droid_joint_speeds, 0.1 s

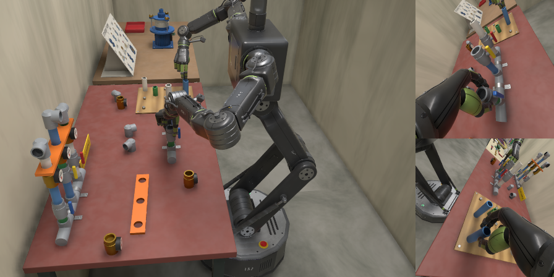R joints 62 99 -91 94 135 -64 -105, 271 -479 877, 0 0 -100, 19 98 0, 22, tips 16 31 123, 23 68 125, 6 69 124, -10 40 64, -22 39 58. L joints 72 59 -92 128 69 -45 6, 356 113 904, -1 -1 -100, -42 91 0, 33, tips 16 -24 124, 24 -72 125, 6 -73 125, -10 -43 56, -22 -42 51. Torso joints 440. Base. Camera 352 1321 1702, -10 -82 -57, -99 10 2

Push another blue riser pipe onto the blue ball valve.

[-0.02, -0.04, -0.04, -0.04, 0.02, 0.05, -0.05, 0.66, -0.002, -0.032, 0.003, 0.000, 0.009, 0.002, 0.000, 0.010, 0.005, 0.000, 0.000, 0.000, 0.000, 0.000, 0.000, -0.05, -0.01, -0.02, -0.02, -0.07, 0.03, 0.01, 0.81, 0.000, 0.000, 0.000, 0.000, 0.000, 0.000, 0.000, 0.000, 0.000, 0.000, 0.000, 0.000, 0.000, 0.000, 0.000, 0.000, 0.000, 0.000, 0.00]
